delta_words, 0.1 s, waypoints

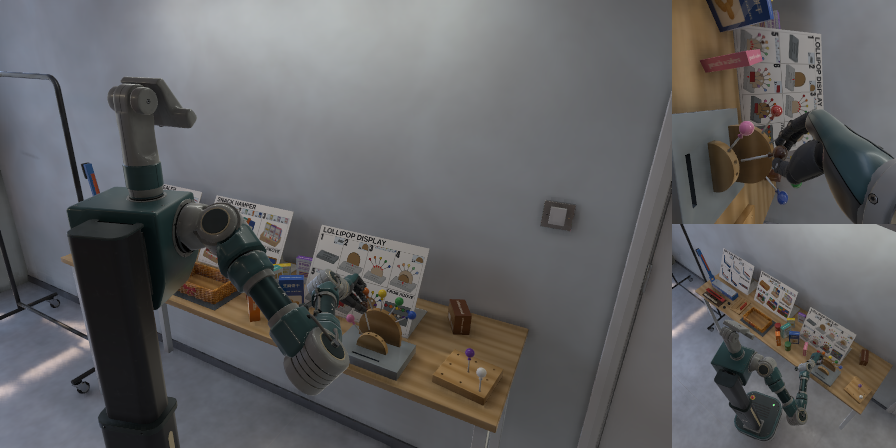R 81 710 1165, 66 73 18, -12 -14 98, 17, tips 15 30 124, 24 62 125, 6 63 125, -10 43 56, -22 42 51. Base. Camera 884, 0 36 93, 100 -1 0

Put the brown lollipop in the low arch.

R down 1 near 1 tipaway 0 close 15t500511497i499495498m500494498r500500500l501499501 B500499500
